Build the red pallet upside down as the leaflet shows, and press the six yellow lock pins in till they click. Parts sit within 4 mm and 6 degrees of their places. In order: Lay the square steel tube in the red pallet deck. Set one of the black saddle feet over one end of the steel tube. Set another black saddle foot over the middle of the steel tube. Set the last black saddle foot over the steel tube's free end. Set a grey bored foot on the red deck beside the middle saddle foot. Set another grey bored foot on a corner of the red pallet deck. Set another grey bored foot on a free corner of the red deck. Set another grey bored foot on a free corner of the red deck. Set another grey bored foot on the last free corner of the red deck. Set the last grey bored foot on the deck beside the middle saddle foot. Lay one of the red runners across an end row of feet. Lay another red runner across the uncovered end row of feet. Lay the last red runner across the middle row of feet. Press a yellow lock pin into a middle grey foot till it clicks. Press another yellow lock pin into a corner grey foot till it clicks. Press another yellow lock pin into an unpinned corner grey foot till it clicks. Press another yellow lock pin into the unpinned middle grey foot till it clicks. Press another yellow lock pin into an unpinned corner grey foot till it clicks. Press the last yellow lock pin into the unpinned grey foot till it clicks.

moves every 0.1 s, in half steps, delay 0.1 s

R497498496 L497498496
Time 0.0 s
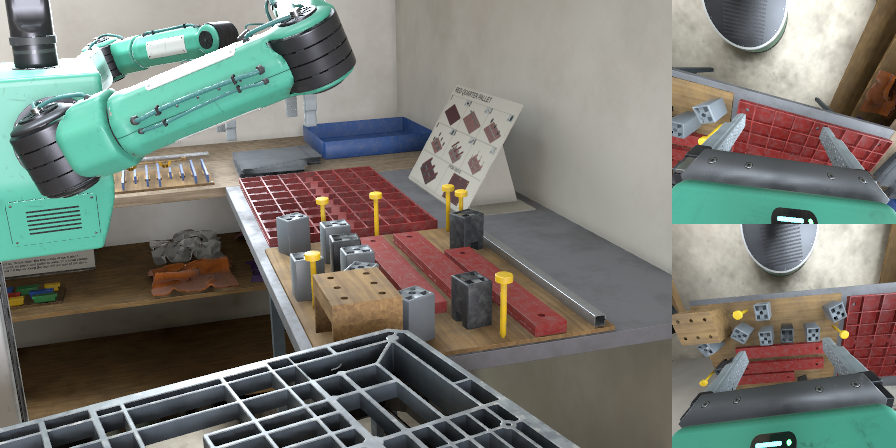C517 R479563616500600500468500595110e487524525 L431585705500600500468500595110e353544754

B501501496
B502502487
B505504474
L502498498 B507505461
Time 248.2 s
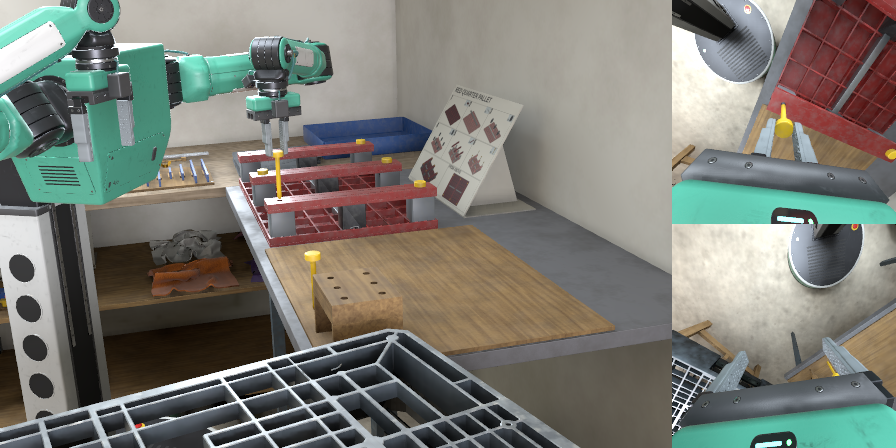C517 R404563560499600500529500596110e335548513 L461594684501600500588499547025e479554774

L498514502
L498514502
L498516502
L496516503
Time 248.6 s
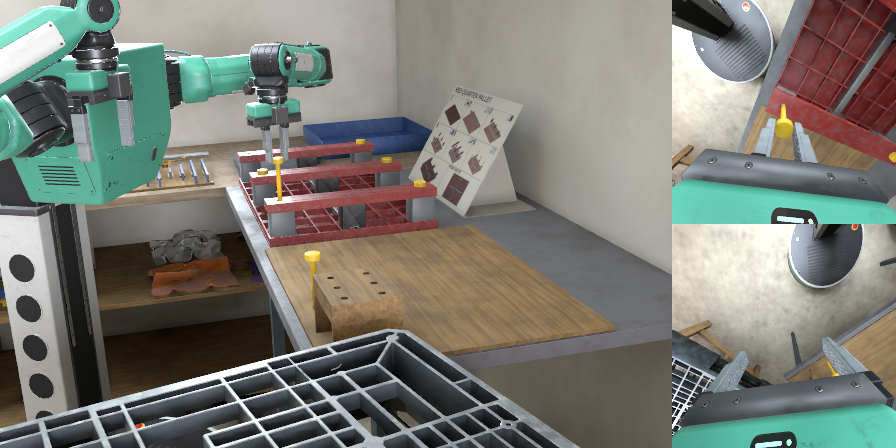C517 R404563560499600500529500596110e335548513 L461598684501600500588499547025e479556775

L499516504
L499514504
L498508502
hold
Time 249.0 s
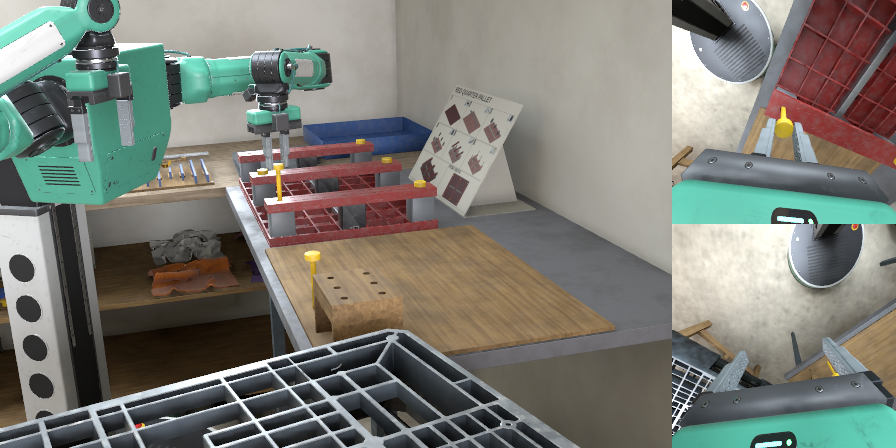C517 R404563560499600500529500596110e335548513 L461601684501600500588499547025e479558775

hold
hold
L498522502
L498544502
L496550503
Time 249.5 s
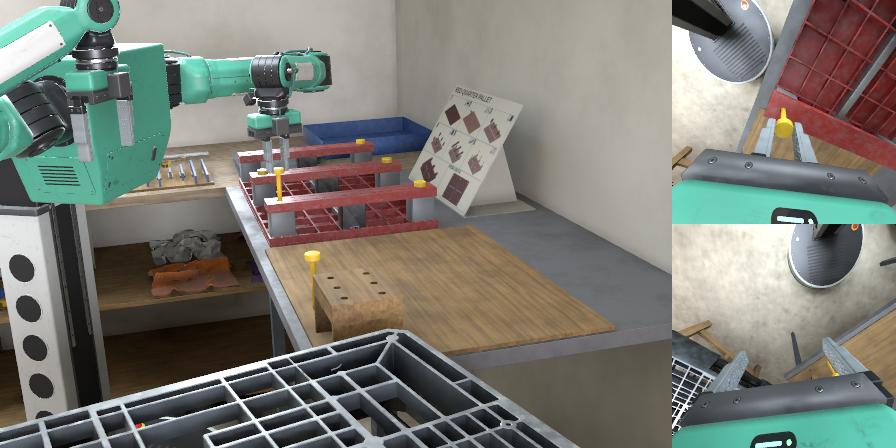C517 R404563560500600500529500596110e335548513 L460606684501600500588499547025e479560775

L498548502
L498550502e498518498
L501550504e496522501
L501548504e496524499
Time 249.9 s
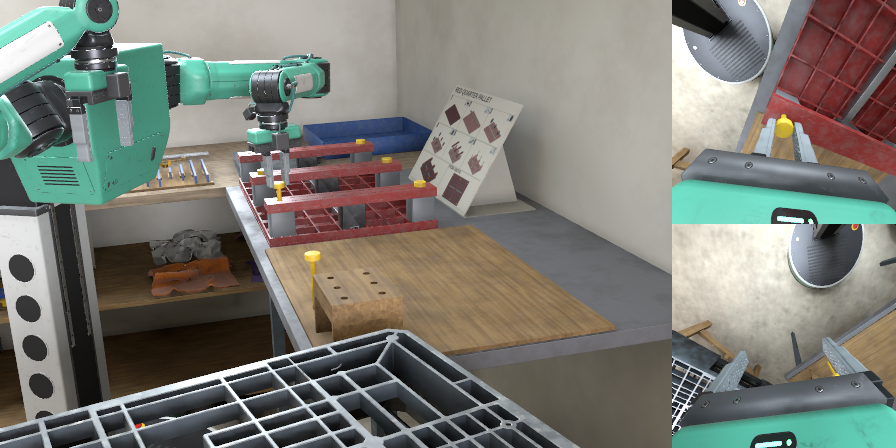C517 R404563560500600500529500596110e335548513 L460613684502600500588498547025e479564775

L499546504
L499544504
L499542504
L499538504502500502500
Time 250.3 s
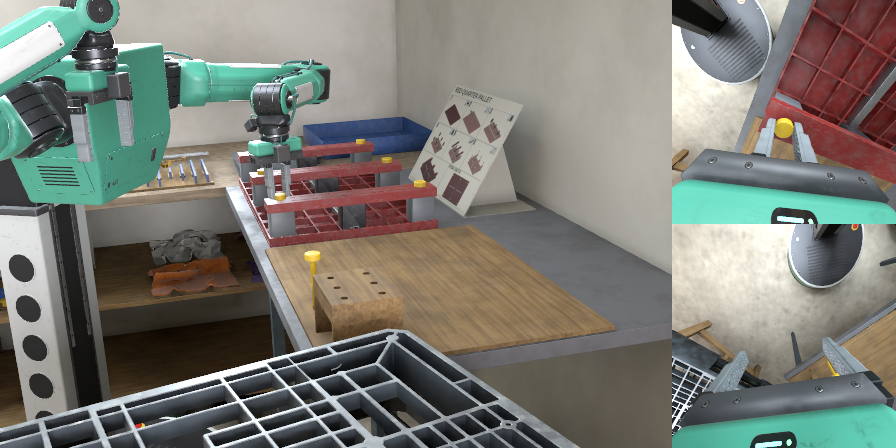C517 R404563560500600500529500596110e336549513 L460619684502600500588498547026e478567776

L499536504
L499538504
hold
hold
hold
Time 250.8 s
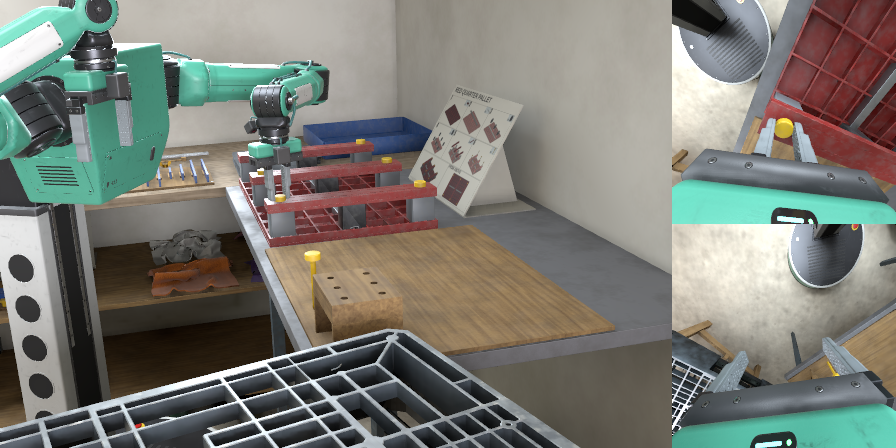C517 R404563560500600500529500596110e336548513 L460619684502600500588498547025e478567776

L499518504
L499502504
L498496502
L498494502
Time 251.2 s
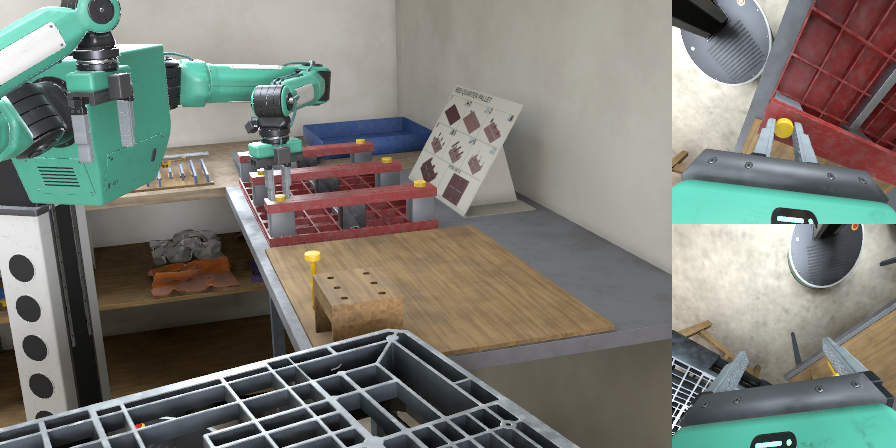C517 R405563560499600500529500596110e336549513 L460619684501600501588499547025e478567775

hold
hold
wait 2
L498496502
L498498502500500500514
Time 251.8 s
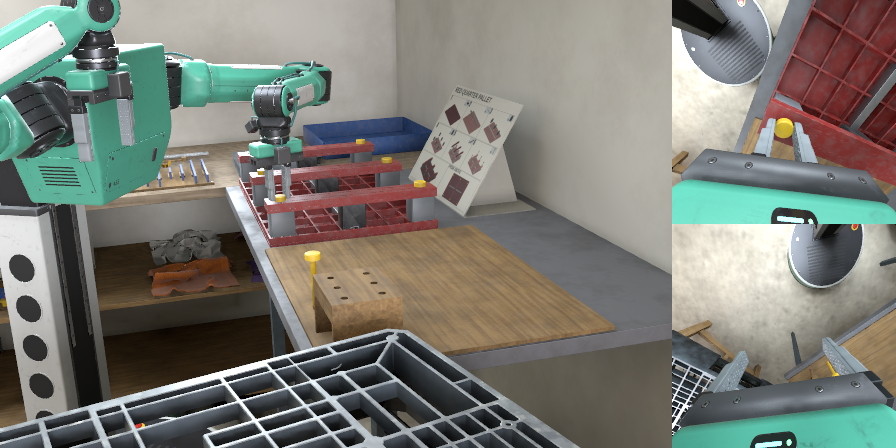C517 R404563560499600500529500596110e336549513 L460619684501600501588499547025e478567775

hold
hold
hold
L500496502
L500478500
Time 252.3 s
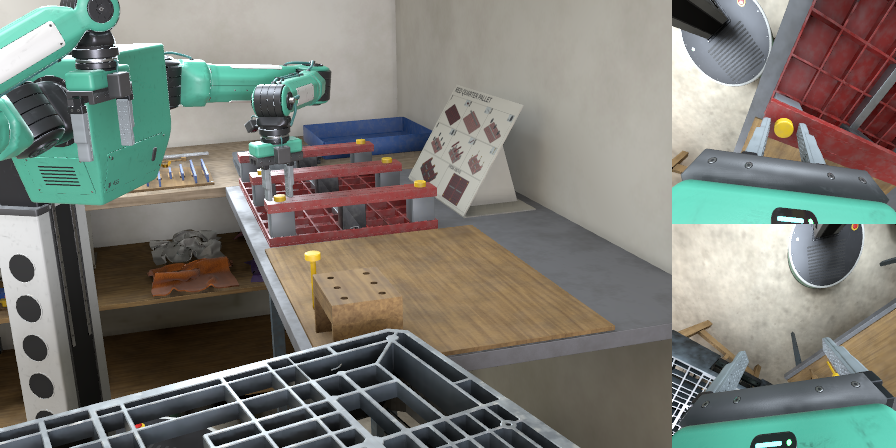C517 R404563560499600500529500596110e335549513 L460618684501600501588499547039e478567775

L501458492
L506448463
L511448433500500500503
L518458412
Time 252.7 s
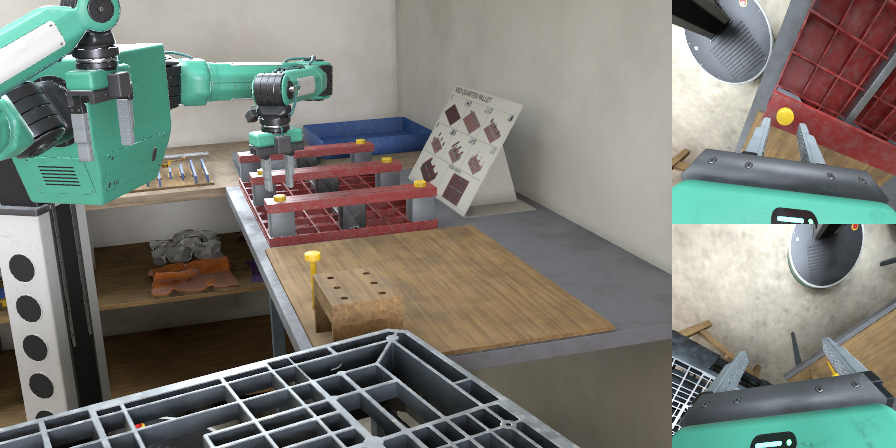C517 R404563560500600500529500596110e336549513 L462609679501600501588499547039e483562766

L522468399e532478399
L522476397
L522482397
L522486397
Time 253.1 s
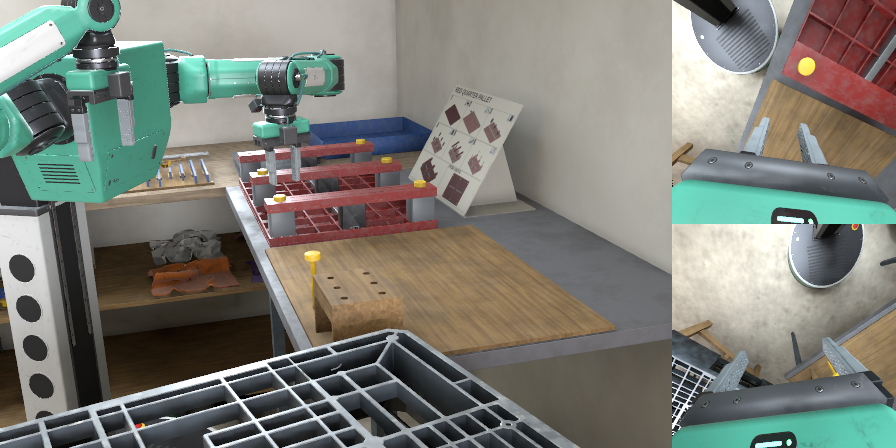C517 R404563559499600500529500596110e335548513 L467603656501600501588499547042e488558743

L523486393
L523490395
L523492395498500500500
Re502500502 L523494395e488490403
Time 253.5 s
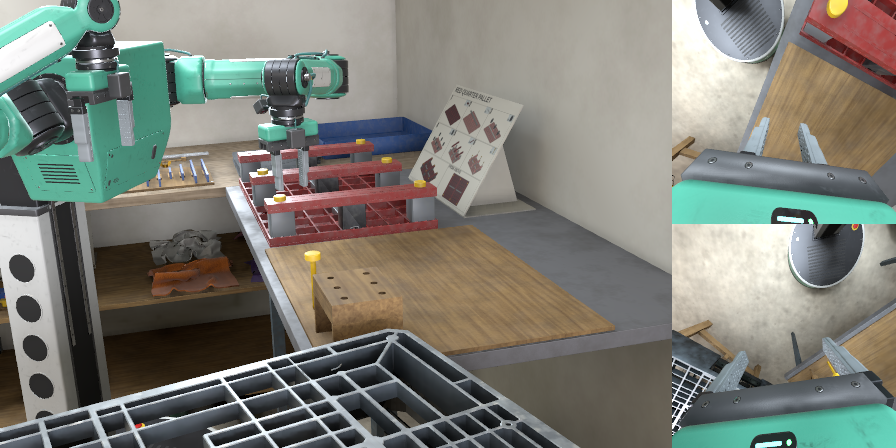C517 R404563559499600500529500596110e335548513 L472600633500600501588499547042e489556721

L523494395e484490403
Re506504499 L523496395498500498500e478492402
L523498395e472496401
Re504506499 L523504395e465498398
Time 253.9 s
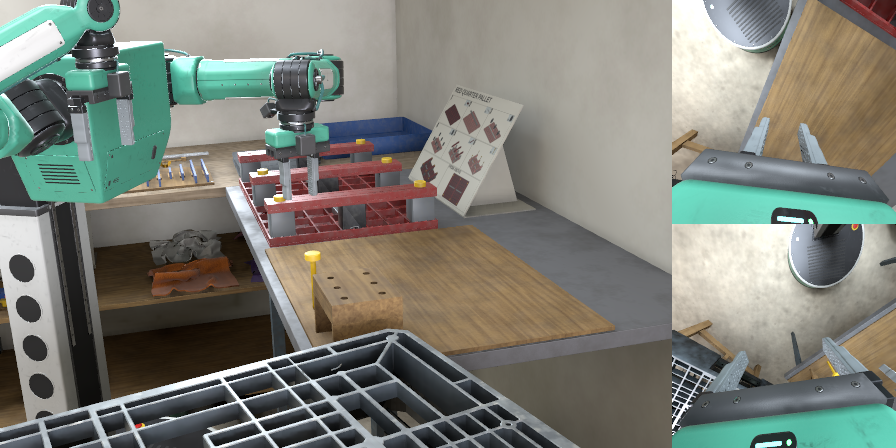C517 R404563560499600500529500596110e335548513 L477600609500600501588499547042e484554699

L523506395e455496396
L524518401498500498500e449506397
L522524409e444508404
L515536441e457516434
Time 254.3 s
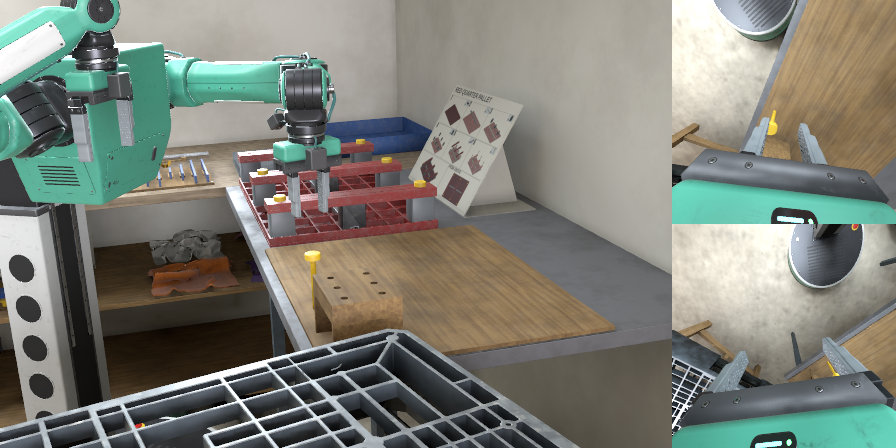C517 R404563559499600500529500596110e335548513 L482602586500600501588500547042e473554677

L507538470
L505526491
L502516502
L501508504
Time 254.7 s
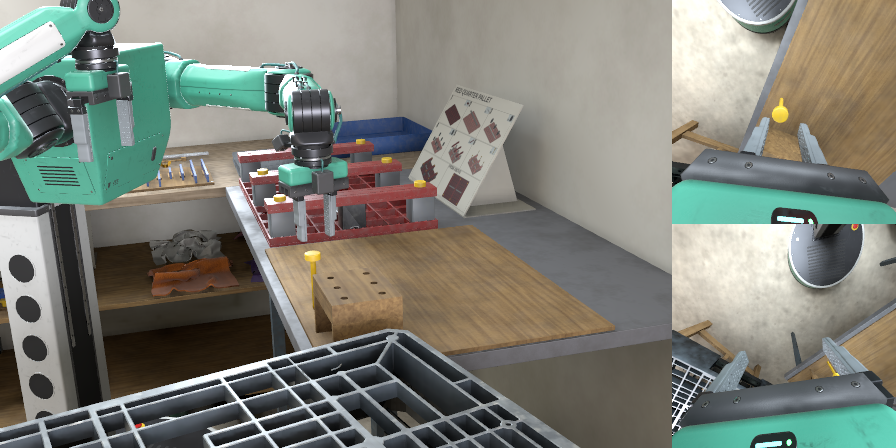C517 R404563560499600500529500596110e336548513 L483609579500600500588500547042e470557672

L498504502
L498502502
hold
hold
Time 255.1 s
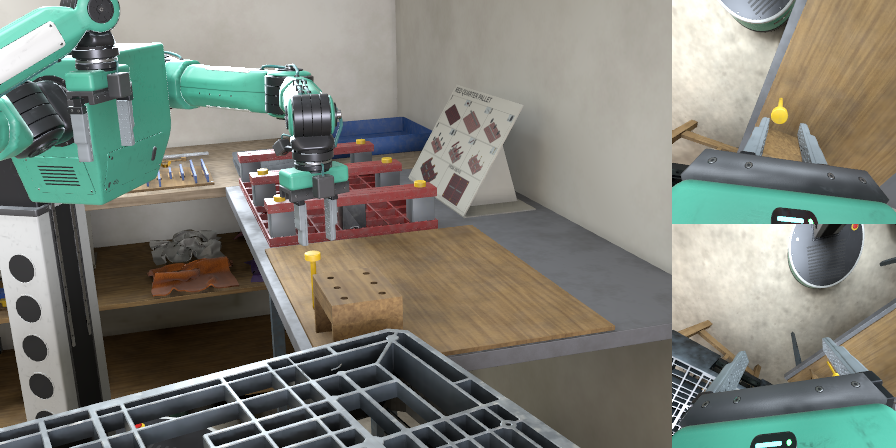C517 R404563559500600500529500596110e336548513 L483610579500600500588499547042e470558672

hold
L488512504
L478526504498500502500
L484530503
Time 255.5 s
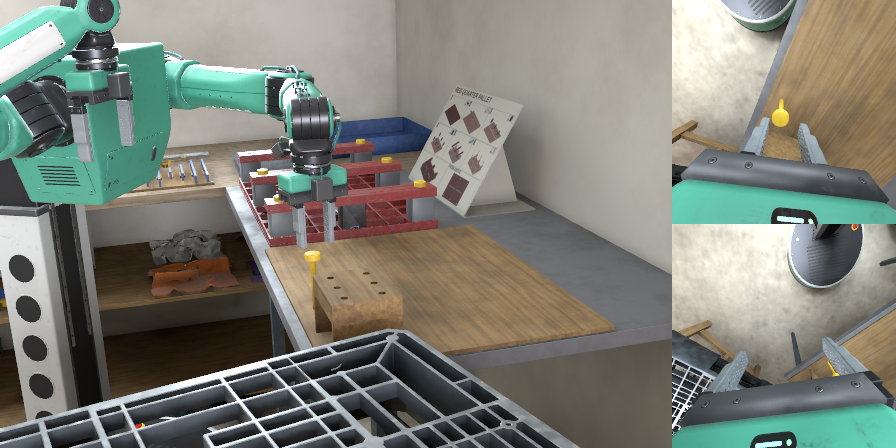C517 R404563560500600500529500596110e336548513 L481613579500600500588500547042e470560673

L494526503500500500500
L499516504
hold
L498496502
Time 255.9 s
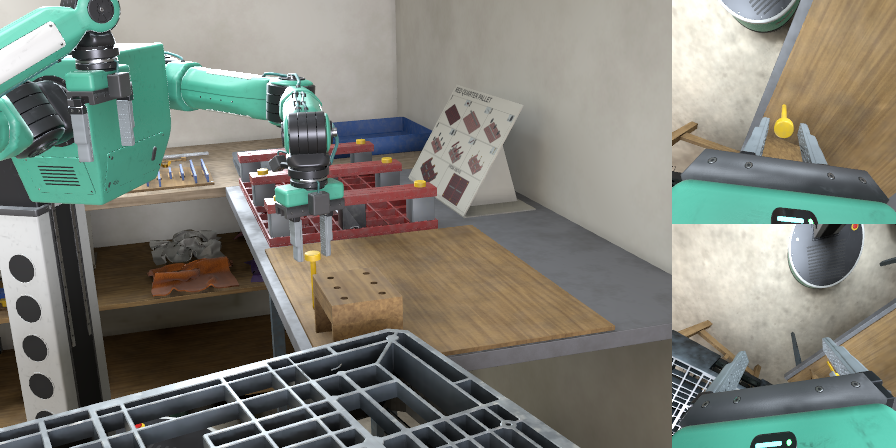C517 R404563559499600500529500596110e336548513 L481617579500600500588500547042e470562673

L498496502500500500460
L498496502500500500460
L498498502500500500464
hold
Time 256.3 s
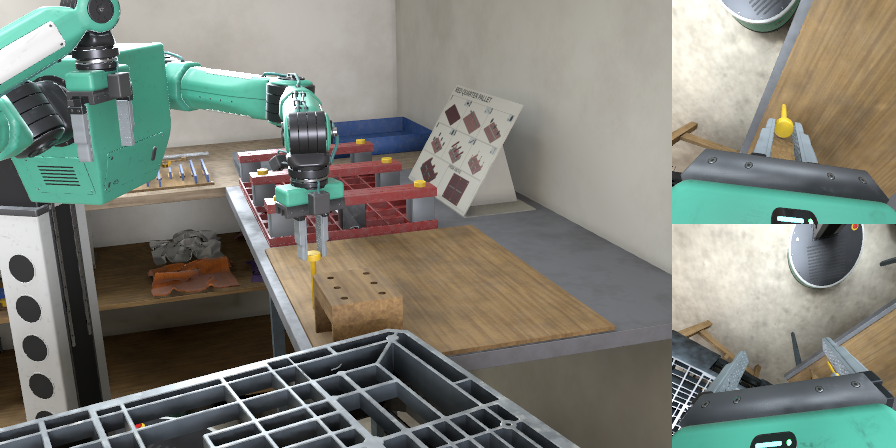C517 R404563560499600500529500596110e336548513 L481617579500600500588500547025e470562673

hold
hold
L497474505
L498448511
L500432536e523462529
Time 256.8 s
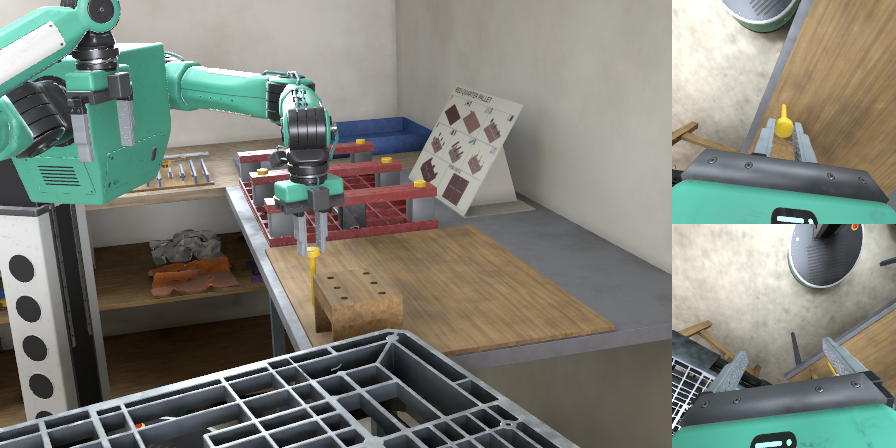C517 R404563559499600500529500596110e336548513 L481612580500600500588500547025e471560673

L502430564
L504438588
L502452601
L501466607
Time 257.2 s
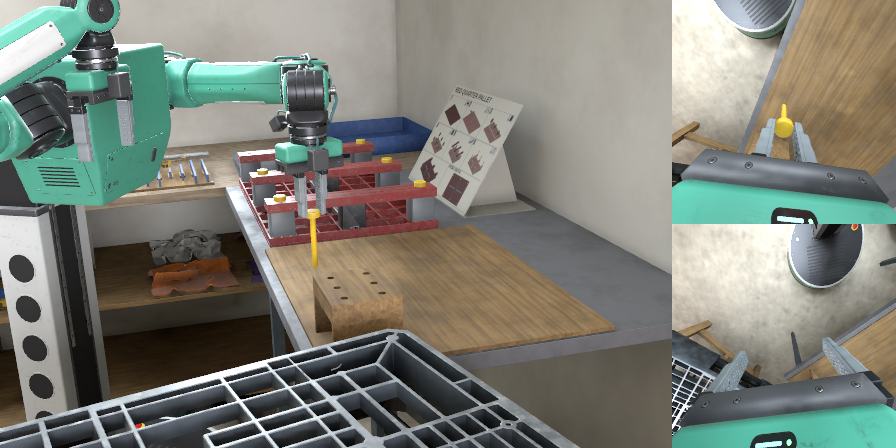C517 R404563560500600500529500596110e336548513 L482599597500600500588500547025e481554691

L502472609e536494597
L500478611e531492600
L498480614e525496601
L498486614e517500603
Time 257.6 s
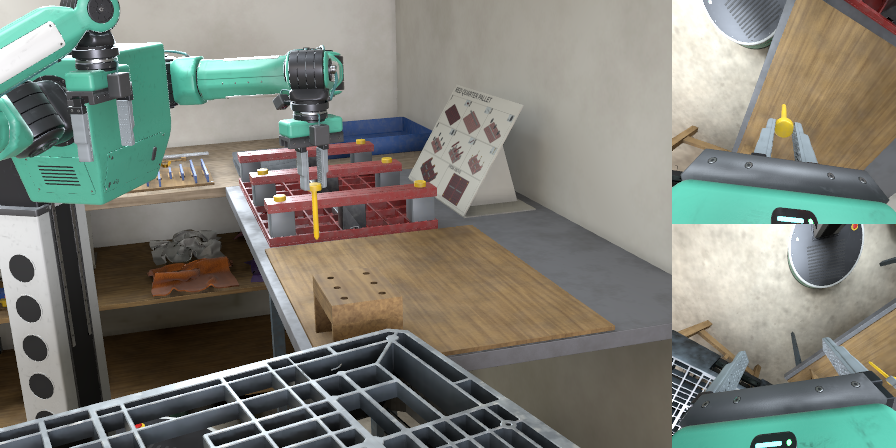C517 R404563560499600500529500596110e335548513 L482594620500600500588500547025e487552713

Re504504499 L499488616e513502605
L498490614e507506602
L496486614e499500606
Re502504500 L494492614e495504604
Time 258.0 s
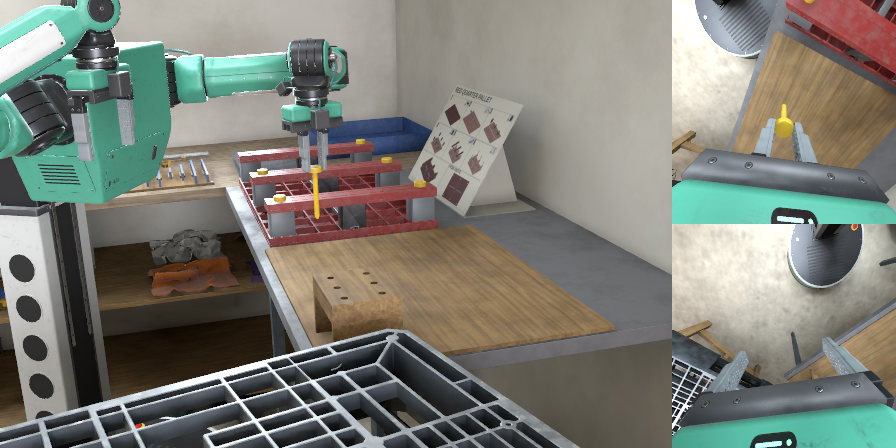C517 R404563560500600500529500596110e335549513 L482592644500600500588500547025e489552737

L494490612e487502607
L492488613
L491492615
L490490613
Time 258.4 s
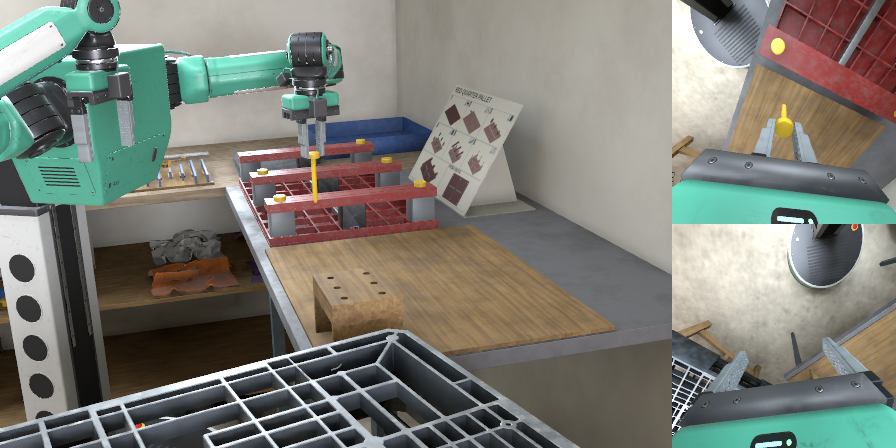C517 R404563560499600500529500596110e336549513 L481590669500600500588500547025e485553761

L490490613
L488490613
L486488612
L484488612e436496602
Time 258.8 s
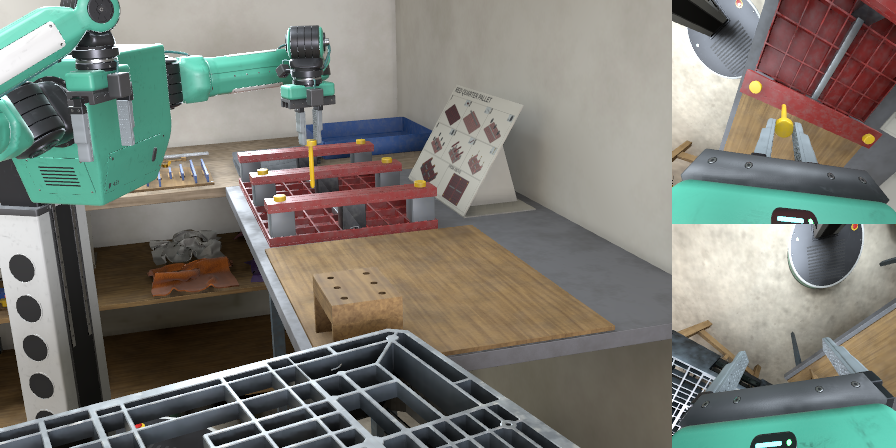C517 R404563560499600500529500596110e336549513 L479588693500600500588500547025e474554784

L484490612
L481490608
L479490609
L479488609
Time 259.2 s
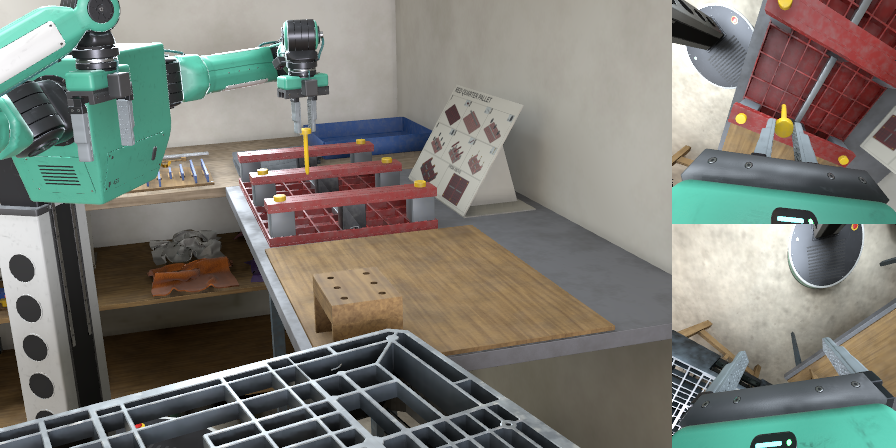C517 R404563560499600500529500596110e335548513 L475586717500600500588500547025e456554806

L477490609
L475490607500500500500
L471490608
L469488606
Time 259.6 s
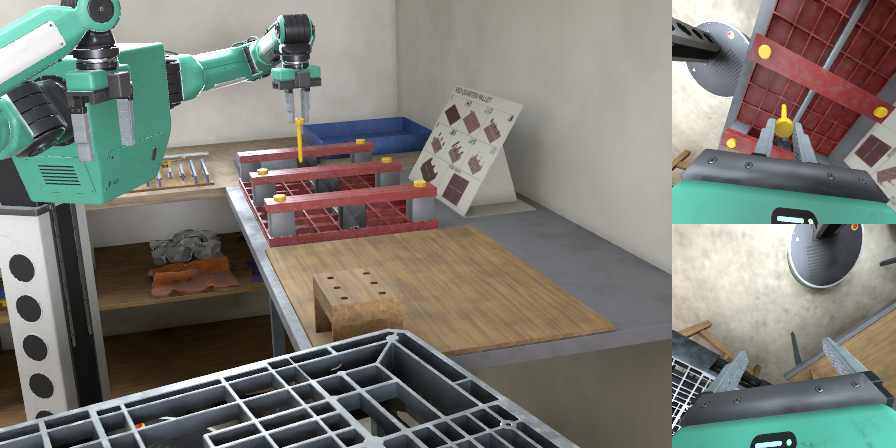C517 R404563560499600500529500596110e335548513 L470584741500600499588500547025e431554822

L467490605
L464490603
L462488603e383508525
L460490602e383512517
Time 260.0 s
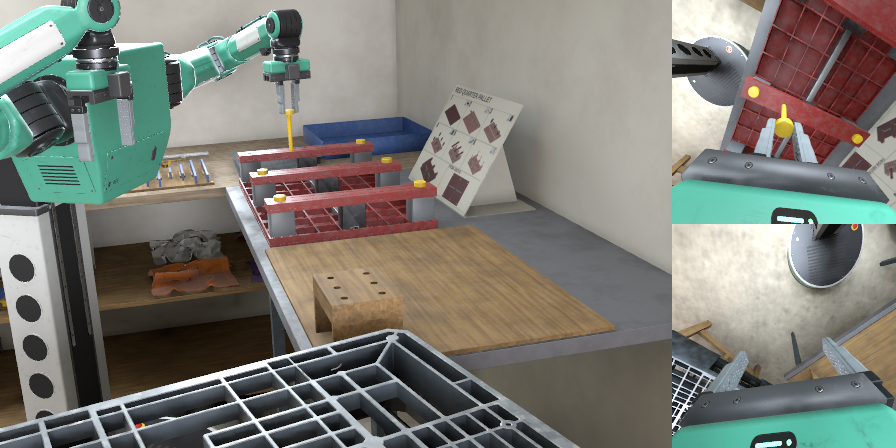C517 R404563560499600500529500596110e336549513 L463582764500600500588500547025e403555830

L458490600e378496508
L454490601e368470499
L449492598e366450488
L445494594e366432473
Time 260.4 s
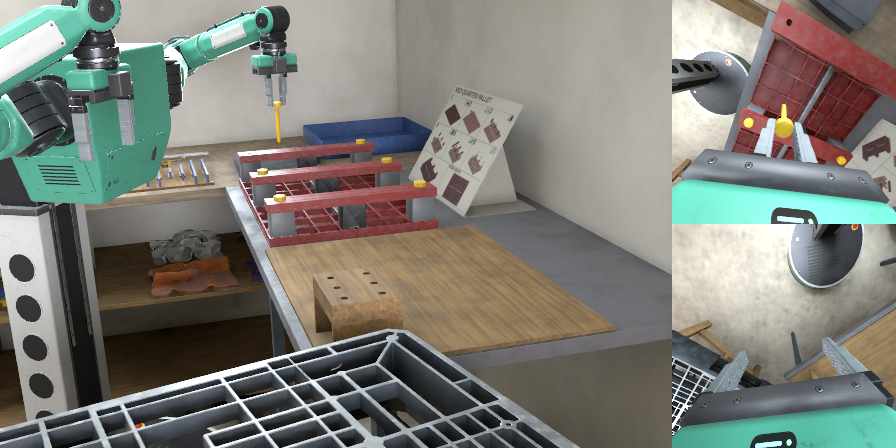C517 R404563560499600500529500596110e336548513 L453580786499600500588501547025e374550830

L444496592e374432464
L440500591e390460461
L436506590
L438518579
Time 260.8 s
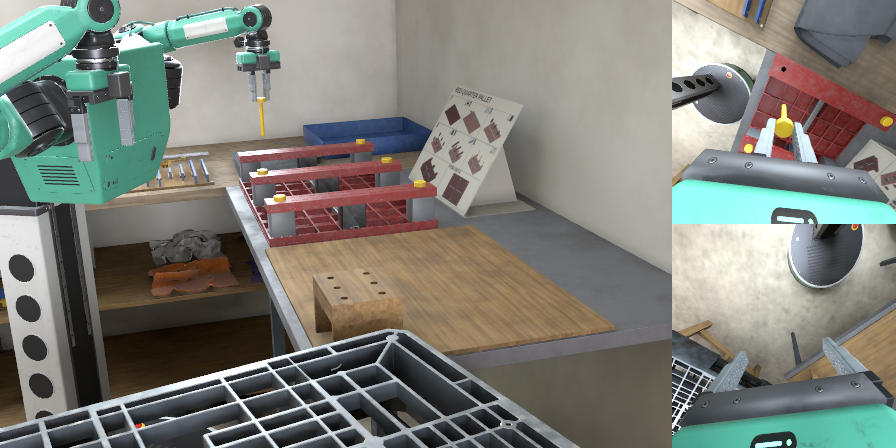C517 R404563560499600500529500596110e336548513 L440581806500600500588501547025e349541822

L444530568
L462538543
L483540517
L494530503
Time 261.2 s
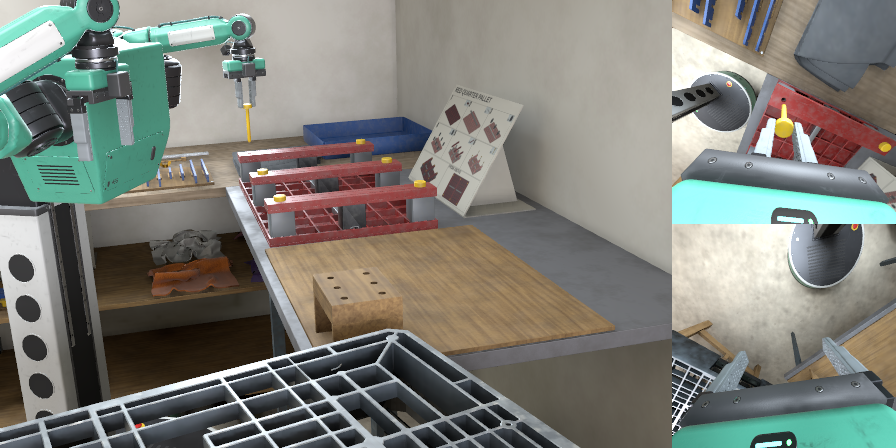C517 R404563560500600500529500596110e336548513 L432589816500600500588500547025e339543817

L500516500
L500508500
hold
L498502500
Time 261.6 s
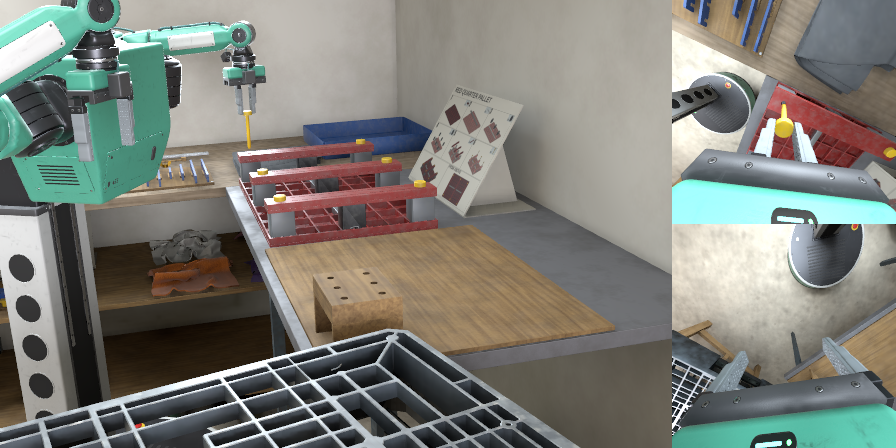C517 R404563560499600500529500596110e336548513 L432591816499600500588500547025e339544817

hold
hold
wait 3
L499500496
hold
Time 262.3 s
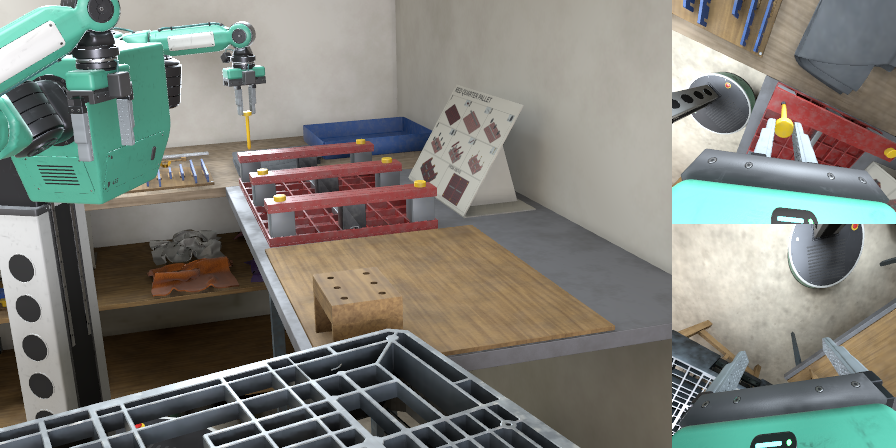C517 R404563560499600500529500596110e336548513 L432592816499600500588500547025e339544817

hold
hold
L498508500e496510501
L496516499
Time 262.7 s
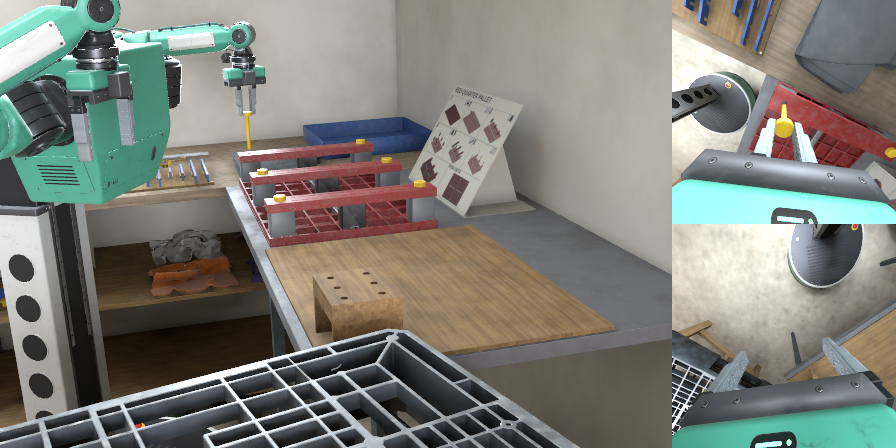C517 R404563560499600500529500596110e336548513 L432592816499600500588500547025e339544817

L496518499
L498516500
L500514500
L498514500
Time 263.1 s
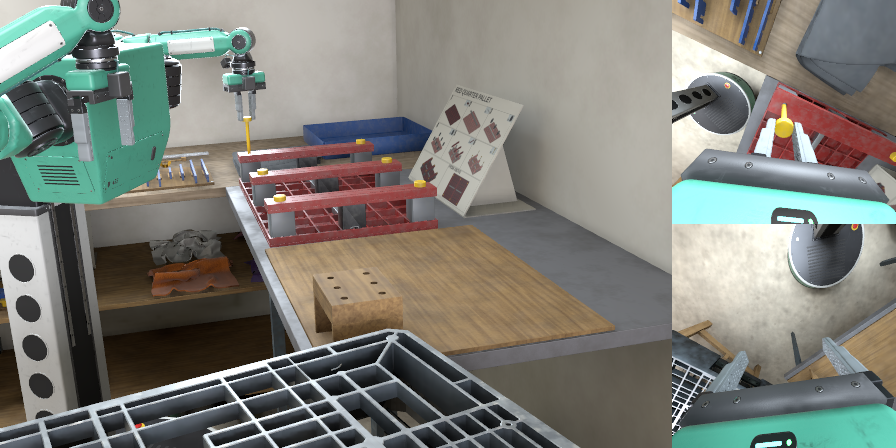C517 R404563560499600500529500596110e336548513 L431596816499600500588500547025e338545817

L498516500
L498516500
L498516500
L498514500
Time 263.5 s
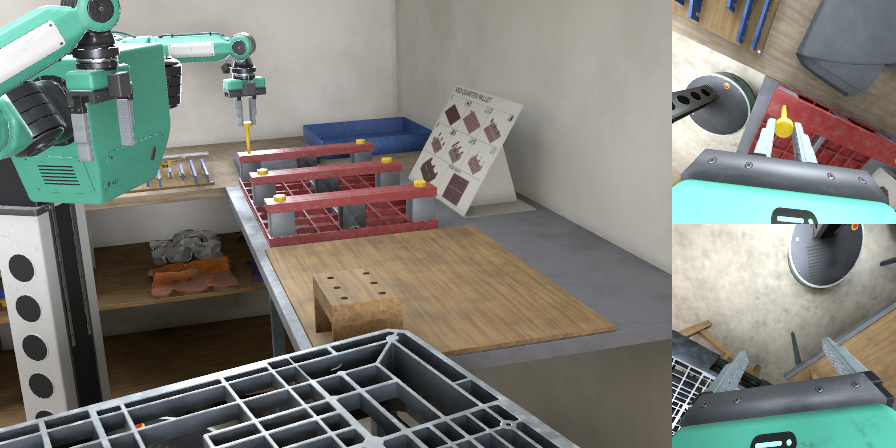C517 R404563560499600500529500596110e336548513 L431600816499600500588500547025e338546817

L498508500
hold
hold
L498522502
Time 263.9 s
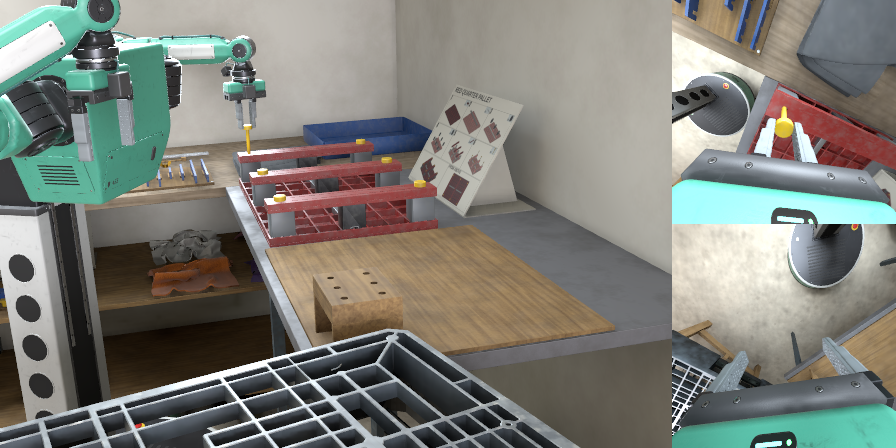C517 R404563560499600500529500596110e336548513 L431601816500600500588500547025e338546817

L498544502e500514502
L498550502e498518502
L498548500
L498550502
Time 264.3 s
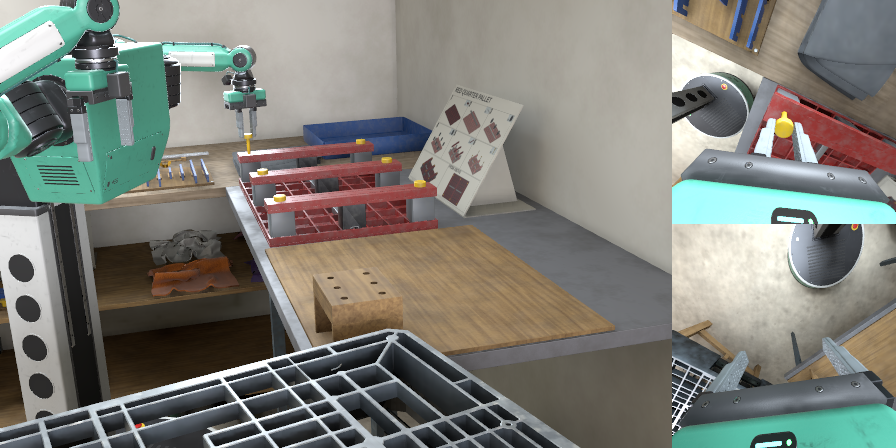C517 R404563559500600500529500596110e336548513 L431609816500600501588500547025e338548817

L500548502
L500544502
L498544502
L498542502
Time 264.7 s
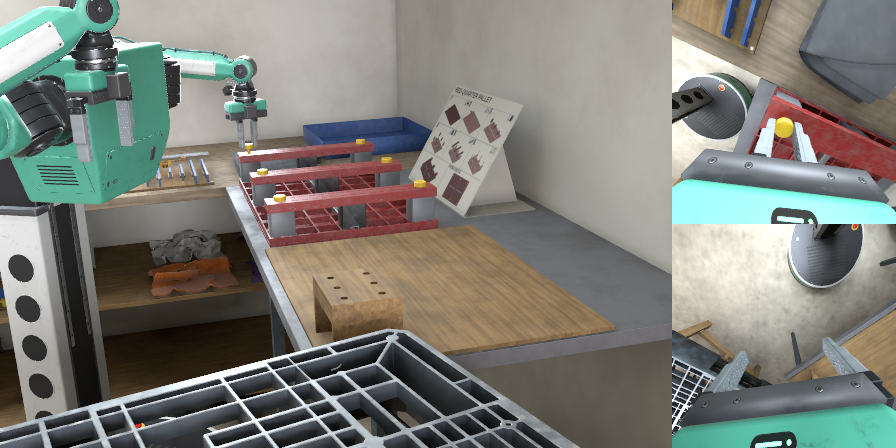C517 R404563560500600500529500596110e336548513 L431617816500600501588500547025e339549817

L498538500e505512503
L498536500e505512503
L498536500e505510503
hold
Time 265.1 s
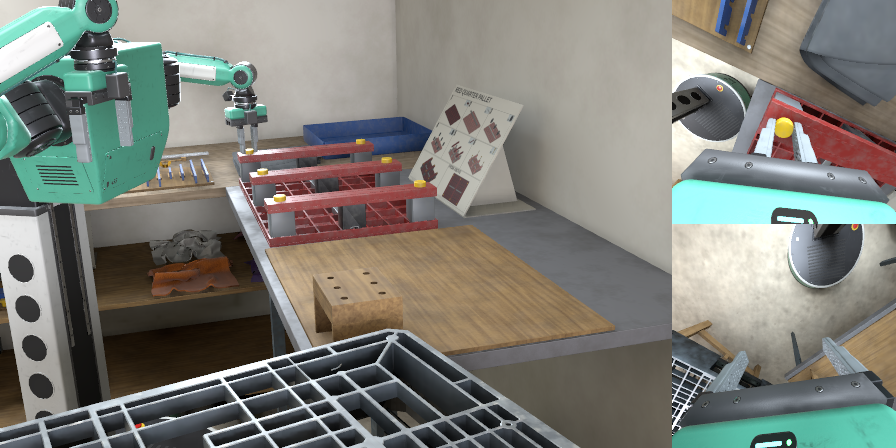C517 R404563559500600500529500596110e336548513 L431619816501600501588499547025e339550818

L498538502
hold
hold
L498516502
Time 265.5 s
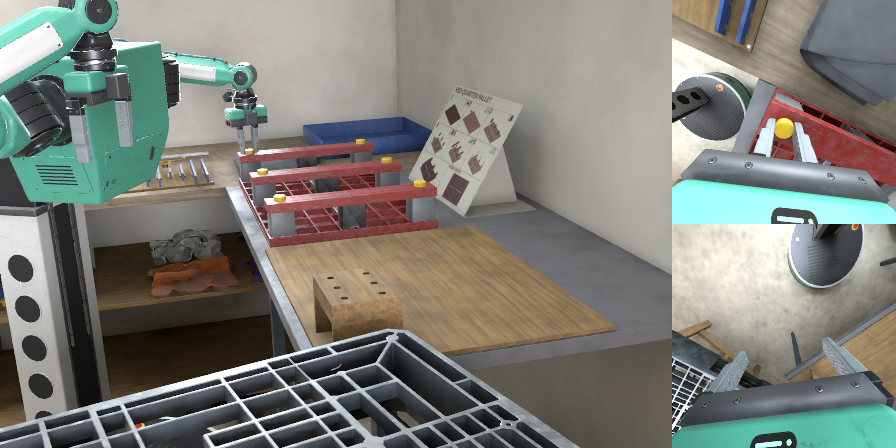C517 R404563559500600500529500596110e336548513 L431620816500600501588499547026e339550818

L498502502
L498498500
L498496500
hold
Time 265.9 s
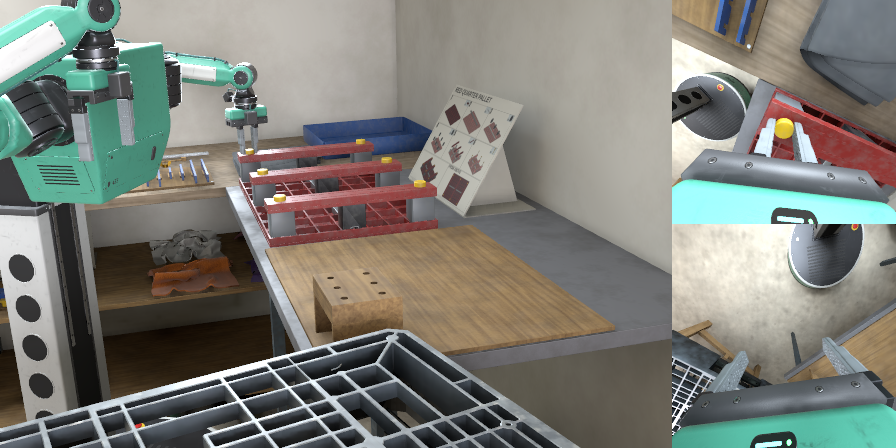C517 R404563560499600500529500596110e336548513 L431620816500600500588500547025e339550817

hold
hold
L498498500500500500515
hold
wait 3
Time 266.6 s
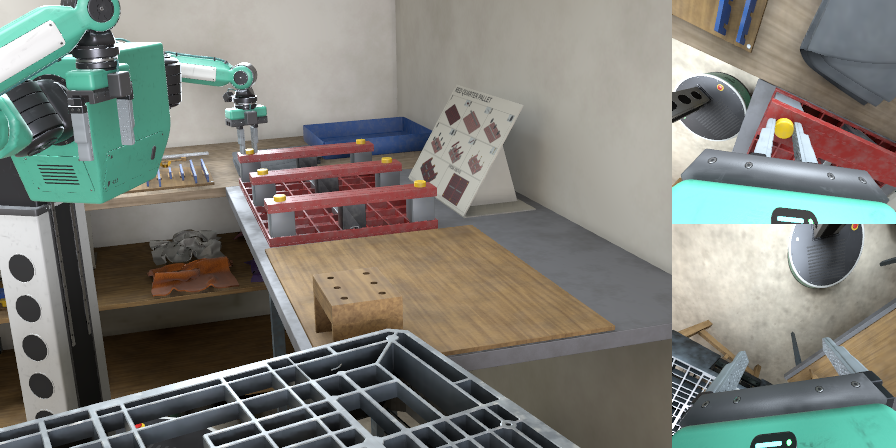C517 R404563560499600500529500596110e336548513 L431620816500600500588500547029e339550817

hold
L498498500
L498480500
L498458500e497494496
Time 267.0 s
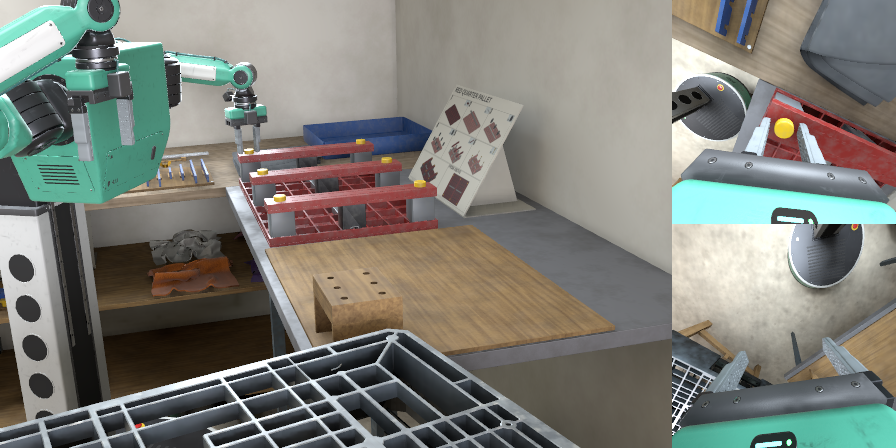C517 R404563560499600500529500596110e336548513 L431618816500600500588500547040e338549817

L498434500e497496496
L500414500e497486496
L500404498e502480498
L498404498500500500540e500482498
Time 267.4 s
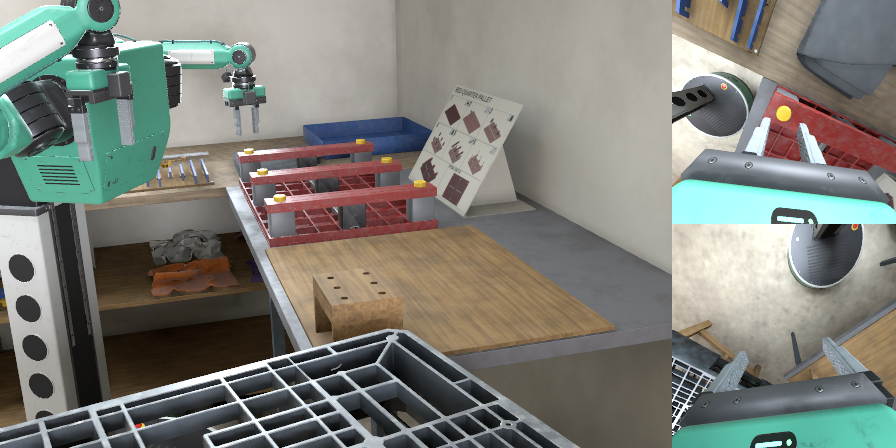C517 R404563560499600500529500596110e336548513 L431600816500600500588500547040e338546816

L498414500500500500540e504480499
L498426500498500500540e506482501
L500448498498500500537e507492503
L500470500
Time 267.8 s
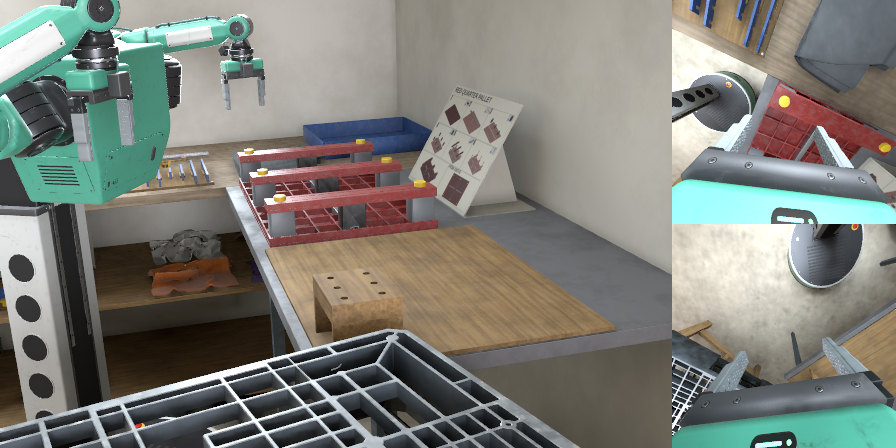C517 R404563560500600500529500596110e336548513 L431584816500600500588500547109e338543817

L500488500
L498496500
hold
hold
